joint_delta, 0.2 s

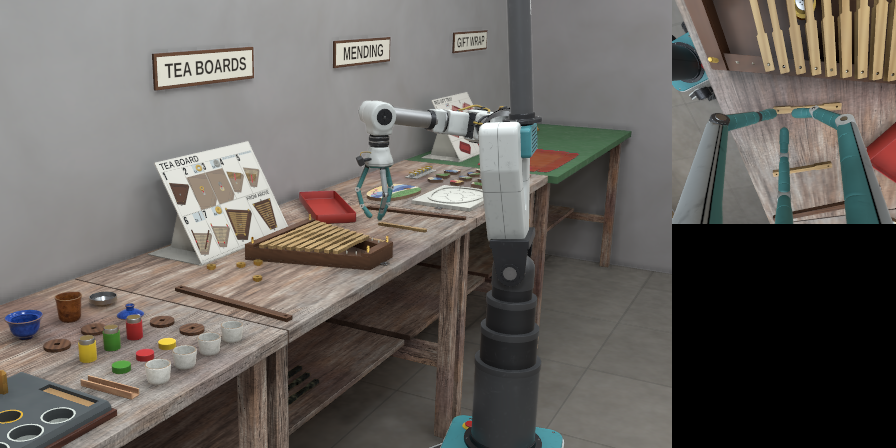R joints 73 72 -62 114 -94 99 -87, 438 -309 89, 0 1 -100, 60 -80 0, 27, tips 0 -20 200, 18 10 200, -17 10 200. Torso joints 285. Base. Camera -212 1920 687, 32 -91 -26, -94 -33 1

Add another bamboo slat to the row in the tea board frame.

R478585511473513477570501t500500500i500500500m500500500 B500500500
